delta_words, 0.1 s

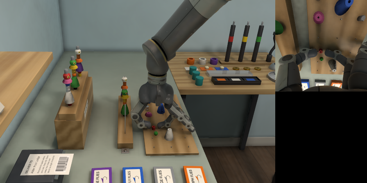R 70 527 765, 0 100 0, 100 0 5, 21, tips 0 -23 158, 30 123 159, 0 21 160, -30 125 157. Camera 538, 1 45 89, 100 -2 0

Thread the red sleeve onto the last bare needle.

R right 0 close 11t500505500i500503497m500494500r500500500
